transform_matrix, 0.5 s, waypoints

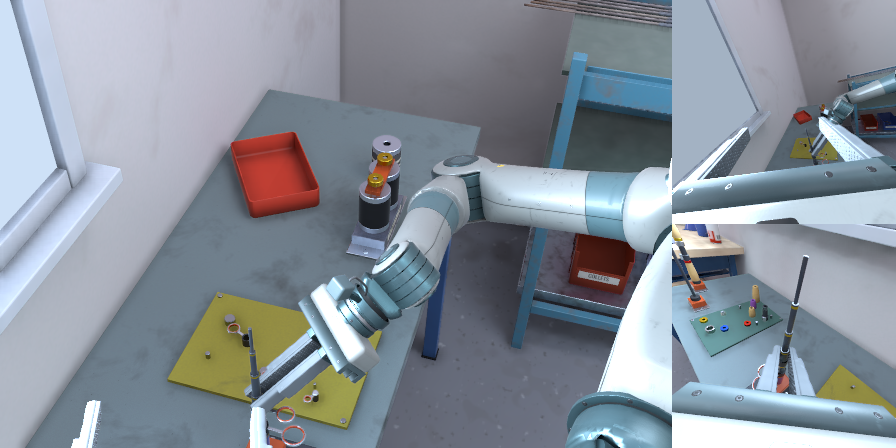R 522 186 156, 46 69 -57, 83 -55 0, 15. L 410 428 480, 61 -78 -17, -80 -58 -17, 128. Base. Camera 69 715 1097, 39 -63 -67, -85 -53 0
right matrix: 0.311 0.833 0.458 0.522 0.473 -0.554 0.686 0.186 0.825 0.003 -0.566 0.156; gripper: 0.015
left matrix: -0.033 -0.795 0.605 0.410 -0.239 -0.582 -0.778 0.428 0.971 -0.170 -0.170 0.480; gripper: 0.128
base: 0.000 0.000 0.000

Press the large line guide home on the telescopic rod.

right matrix: 0.311 0.864 0.397 0.522 0.533 -0.504 0.680 0.146 0.787 0.000 -0.617 0.169; gripper: 0.055
left matrix: -0.033 -0.796 0.605 0.412 -0.239 -0.581 -0.778 0.429 0.971 -0.170 -0.171 0.480
